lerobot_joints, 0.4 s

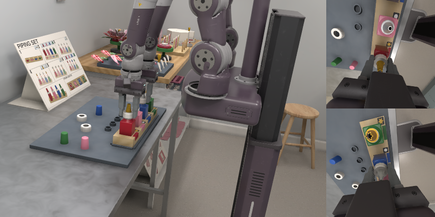R joints -30 15 35 114 -1 16 122, 315 -41 129, 0 0 -100, -100 2 0, 37. L joints -13 11 38 119 0 13 -78, 317 129 128, 0 0 -100, -100 2 0, 36. Torso joints 750. Base. Camera -22 1276 596, 18 -92 -35, -97 -22 10
{"right_j1.pos": -30.4, "right_j2.pos": 14.8, "right_j3.pos": 34.9, "right_j4.pos": 113.9, "right_j5.pos": -0.9, "right_j6.pos": 16.3, "right_j7.pos": 122.5, "right_grip.pos": 39, "left_j1.pos": -13.1, "left_j2.pos": 10.7, "left_j3.pos": 37.6, "left_j4.pos": 119.2, "left_j5.pos": 0.4, "left_j6.pos": 12.6, "left_j7.pos": -78.4, "left_grip.pos": 39, "t1.pos": 749.8, "forward.pos": 0.0, "left.pos": 0.0, "turn_left.pos": 0.0}

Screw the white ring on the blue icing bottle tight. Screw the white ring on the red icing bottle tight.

{"right_j1.pos": -30.4, "right_j2.pos": 14.8, "right_j3.pos": 35.1, "right_j4.pos": 113.7, "right_j5.pos": 0.2, "right_j6.pos": 16.5, "right_j7.pos": 164.0, "right_grip.pos": 33, "left_j1.pos": -13.1, "left_j2.pos": 10.9, "left_j3.pos": 37.6, "left_j4.pos": 119.2, "left_j5.pos": 0.0, "left_j6.pos": 12.5, "left_j7.pos": -120.8, "left_grip.pos": 33, "t1.pos": 749.6, "forward.pos": 0.0, "left.pos": 0.0, "turn_left.pos": 0.0}
